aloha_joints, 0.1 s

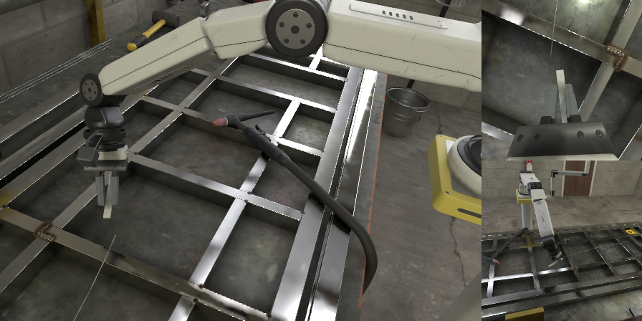R joints -5 83 43 26 69 52, 677 122 822, -23 39 -89, 87 50 -1, 11. Camera 350 510 1318, 19 -76 -62, -93 -34 13
[-0.079, 1.453, 0.745, 0.451, 1.199, 0.910, 0.16]

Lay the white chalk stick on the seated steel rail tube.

[-0.064, 1.467, 0.716, 0.486, 1.147, 1.037, 0.12]
